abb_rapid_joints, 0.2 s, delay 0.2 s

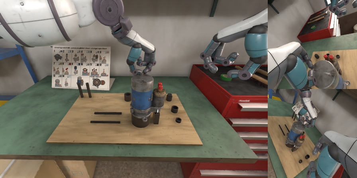R joints 2 109 61 127 106 -66 24, 569 -240 298, 0 0 -100, 85 53 0, 12, tips 24 36 134, 26 81 136, 9 54 93. L joints 144 39 -91 107 98 -61 18, 701 -21 240, 0 0 -100, -59 81 0, 0, tips 23 -45 134, 27 -70 136, 9 -54 86. Torso joints 324. Base. Camera 257 2 436, 86 2 -52, 2 -100 0
T_ROB_R: MoveAbsJ [2.0,109.4,61.3,126.9,105.7,-66.4,23.9], vmax, fine, tool0;
T_ROB_R: g_MoveTo 11.7;
T_ROB_R: Set_thumb [24.2,35.5,133.5];
T_ROB_R: Set_index [26.0,81.3,135.7];
T_ROB_R: Set_middle [8.8,54.1,92.9];
T_ROB_L: MoveAbsJ [144.0,38.7,-91.0,107.1,97.7,-60.7,18.0], vmax, fine, tool0;
T_ROB_L: g_MoveTo 0.0;
T_ROB_L: Set_thumb [23.4,-44.7,133.6];
T_ROB_L: Set_index [27.2,-70.2,135.6];
T_ROB_L: Set_middle [8.8,-54.2,85.5];
Set_torso [323.5];
Set_base [0.0,0.0,0.0];

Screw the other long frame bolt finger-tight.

T_ROB_R: MoveAbsJ [2.0,109.5,61.3,126.8,105.7,-66.5,23.8], vmax, fine, tool0;
T_ROB_R: g_MoveTo 11.9;
T_ROB_R: Set_thumb [24.3,35.1,133.3];
T_ROB_R: Set_middle [8.8,54.1,93.0];
T_ROB_L: MoveAbsJ [150.9,36.2,-97.2,112.6,82.6,-67.7,57.6], vmax, fine, tool0;
T_ROB_L: g_MoveTo 4.3;
T_ROB_L: Set_thumb [23.3,-40.4,133.7];
T_ROB_L: Set_index [26.2,-76.0,135.6];
T_ROB_L: Set_middle [8.8,-54.2,89.5];
